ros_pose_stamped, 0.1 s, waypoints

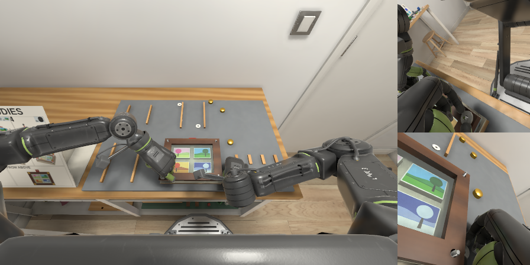R 301 -108 8, -1 0 -100, 96 -28 0, 7, tips 17 30 107, 18 61 108, 6 43 74, -10 40 66, -21 39 60. L 286 120 53, -1 0 -100, 51 86 0, 8, tips 17 -30 107, 18 -61 108, 6 -45 64, -10 -42 57, -22 -41 52. Base. Head 0 54. Camera 96 1 570, 59 0 -81, 0 -100 0
right_pose: {position: {x: 0.3011, y: -0.1079, z: 0.0084}, orientation: {x: -0.799, y: -0.601, z: 0.003, w: 0.001}}
right_gripper: {position: 0.0074}
right_thumb: {thumb_x: 0.0172, thumb_y: 0.0300, thumb_z: 0.1065}
right_index: {index_x: 0.0179, index_y: 0.0614, index_z: 0.1081}
right_middle: {middle_x: 0.0064, middle_y: 0.0434, middle_z: 0.0742}
right_ring: {ring_x: -0.0098, ring_y: 0.0403, ring_z: 0.0659}
right_little: {little_x: -0.0215, little_y: 0.0387, little_z: 0.0599}
left_pose: {position: {x: 0.2859, y: 0.1201, z: 0.0535}, orientation: {x: -0.264, y: -0.964, z: 0.000, w: 0.003}}
left_gripper: {position: 0.0076}
left_thumb: {thumb_x: 0.0173, thumb_y: -0.0302, thumb_z: 0.1072}
left_index: {index_x: 0.0181, index_y: -0.0608, index_z: 0.1079}
left_middle: {middle_x: 0.0063, middle_y: -0.0449, middle_z: 0.0638}
left_ring: {ring_x: -0.0104, ring_y: -0.0422, ring_z: 0.0574}
left_little: {little_x: -0.0218, little_y: -0.0414, little_z: 0.0524}
base: {forward: 0.0000, left: 0.0000, turn_left: 0.000}
head: {pan: -0.003, tilt: 0.942}

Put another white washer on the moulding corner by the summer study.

right_pose: {position: {x: 0.3006, y: -0.1085, z: 0.0085}, orientation: {x: -0.796, y: -0.605, z: 0.004, w: 0.001}}
right_gripper: {position: 0.0053}
right_thumb: {thumb_x: 0.0173, thumb_y: 0.0299, thumb_z: 0.1052}
right_index: {index_x: 0.0179, index_y: 0.0605, index_z: 0.1078}
right_middle: {middle_x: 0.0063, middle_y: 0.0435, middle_z: 0.0730}
right_ring: {ring_x: -0.0098, ring_y: 0.0403, ring_z: 0.0654}
right_little: {little_x: -0.0213, little_y: 0.0386, little_z: 0.0599}
left_pose: {position: {x: 0.2861, y: 0.1200, z: 0.0600}, orientation: {x: -0.266, y: -0.964, z: 0.002, w: 0.003}}
left_gripper: {position: 0.0111}
left_thumb: {thumb_x: 0.0173, thumb_y: -0.0264, thumb_z: 0.1081}
left_index: {index_x: 0.0182, index_y: -0.0637, index_z: 0.1082}
left_middle: {middle_x: 0.0063, middle_y: -0.0444, middle_z: 0.0641}
left_ring: {ring_x: -0.0101, ring_y: -0.0417, ring_z: 0.0574}
left_little: {little_x: -0.0214, little_y: -0.0415, little_z: 0.0525}
base: {forward: -0.0007, left: -0.0006, turn_left: 0.000}
head: {pan: 0.000, tilt: 0.941}
